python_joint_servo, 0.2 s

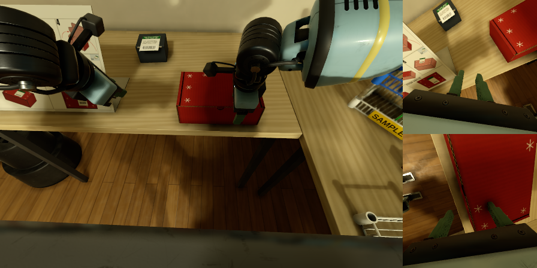R joints 138 24 -111 102 -93 70 -12, 547 -87 884, 26 0 -97, 97 0 26, 78. L joints 150 54 -114 131 -116 70 42, 521 226 967, 62 -1 -78, -51 -77 -39, 28. Torso joints 353. Base. Head 2 56. Camera 204 3 1242, 56 2 -83, 4 -100 0
right.servo_j([2.400, 0.418, -1.931, 1.775, -1.616, 1.229, -0.209])
right.gripper.move(0.078)
left.servo_j([2.627, 0.947, -1.998, 2.280, -2.019, 1.217, 0.738])
left.gripper.move(0.028)
torso.move(0.353)
base.move(0.000, 0.000, 0.000)
head.move(0.039, 0.971)

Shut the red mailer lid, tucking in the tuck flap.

right.servo_j([2.421, 0.422, -1.912, 1.772, -1.588, 1.253, -0.225])
left.servo_j([2.627, 0.948, -1.998, 2.281, -2.019, 1.217, 0.738])
